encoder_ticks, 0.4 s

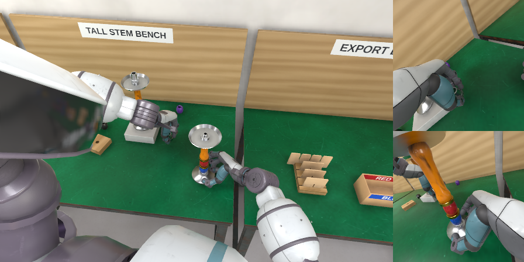R joints 39 38 -38 102 79 -42 15, 604 -26 21, -27 72 -64, 93 37 1, 38, tips 23 18 142, 23 98 144, 9 54 93. L joints 104 48 -111 113 32 -62 92, 687 165 59, 0 -1 -100, -100 -8 0, 20, tips 21 -38 153, 34 -77 155, 9 -81 154. Torso joints 483. Base. Camera 56 -215 865, 64 26 -73, 39 -92 1
2491,2479,1619,3210,2950,1565,2223,38,23,18,142,23,98,144,9,54,93,3227,2593,782,3332,2408,1341,3100,20,21,-38,153,34,-77,155,9,-81,154,483,0,0,2048

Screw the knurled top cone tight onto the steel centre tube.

2492,2476,1614,3203,2946,1560,2229,36,21,19,143,20,97,144,9,54,92,3283,2550,847,3405,2518,1101,3250,6,23,-52,149,33,-69,153,9,-75,152,482,0,0,2048
